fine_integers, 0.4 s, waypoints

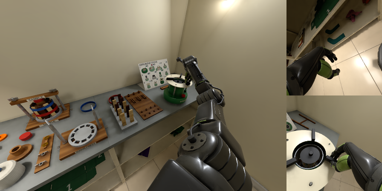R 314 -840 1076, 15 -8 -98, -30 -95 3, 6, tips 15 36 124, 24 57 125, 7 57 125, -10 43 55, -22 41 51. L 220 324 512, -12 20 -97, -99 6 14, 30, tips 15 -24 124, 23 -69 125, 6 -69 125, -10 -40 66, -21 -39 59. Base. Head -46 35. Camera 80 -67 1438, 57 -59 -57, -72 -69 0
31397,-84024,107623,30370,-4571,2557,629,1525,3567,12379,2433,5660,12531,682,5732,12455,-997,4277,5550,-2198,4134,5117,21968,32368,51177,-20959,22497,3599,3017,1493,-2413,12429,2332,-6912,12507,598,-6948,12515,-977,-4029,6592,-2103,-3893,5936,0,0,0,-8082,6095

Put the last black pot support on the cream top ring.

31545,-84038,106743,30396,-4563,2580,0,1897,6041,11371,2123,4480,12082,576,4480,11819,-1019,4219,5603,-2122,4051,5201,21978,32376,51164,-20963,22503,3595,3053,1493,-2407,12427,2332,-6955,12508,593,-6954,12519,-984,-4025,6595,-2071,-3898,5946,7,-3,0,-8079,6095
